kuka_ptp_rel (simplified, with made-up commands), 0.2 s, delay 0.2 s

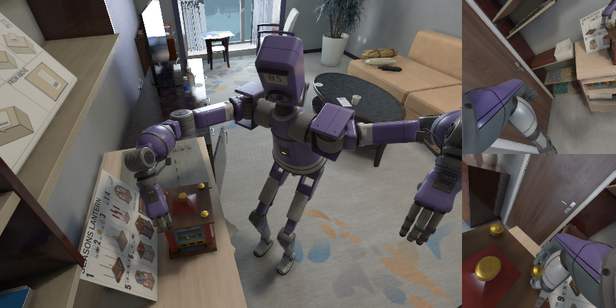R joints 119 25 -82 55 107 -71 -37, 648 -88 210, -2 -3 -100, 42 91 -4, 22, tips 15 27 124, 24 63 125, 6 64 126, -10 40 66. L joints 93 121 -37 106 115 -79 -4, 300 500 368, 0 0 -100, -100 0 0, 96, tips 15 12 123, 21 -106 124, 4 -106 125, -13 -107 122. Torso joints 423. Base. Camera 860 422 893, -57 -53 -63, -66 75 -4

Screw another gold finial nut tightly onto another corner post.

R: PTP_REL {A1 3.83, A2 2.59, A3 -6.99, A4 9.88, A5 -10.40, A6 5.67, A7 28.91}
R: GRIP(2.4)
R: SET_thumb({thumb_x 0.8, thumb_y 8.5, thumb_z -3.2})
R: SET_index({index_x -0.2, index_y -4.3, index_z -1.7})
R: SET_middle({middle_x -0.1, middle_y -4.4, middle_z -1.6})
R: SET_ring({ring_x 0.0, ring_y 0.0, ring_z -1.0})
L: PTP_REL {A1 0.01, A2 -0.06, A3 -0.17, A4 -0.10, A5 -0.05, A6 0.05, A7 -0.11}
